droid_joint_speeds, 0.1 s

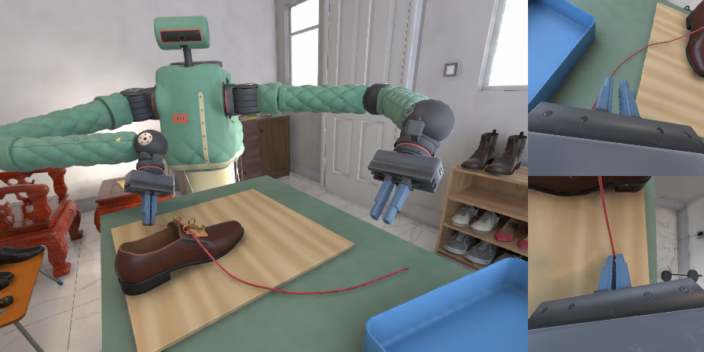R joints 79 35 -89 125 41 -88 44, 699 -13 43, 62 4 -79, 58 -70 42, 3. L joints 87 68 -88 88 -61 51 -44, 886 482 119, 44 -57 -69, -79 -61 0, 12. Torso joints 549. Base. Camera 1296 260 344, -95 3 -32, 5 100 -5

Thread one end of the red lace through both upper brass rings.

[0.00, 0.00, 0.00, 0.00, 0.00, 0.00, 0.00, 0.94, -0.30, -0.05, 0.32, -0.54, 0.79, 0.57, -1.25, 0.89, 0.000, 0.000, 0.000, 0.00]
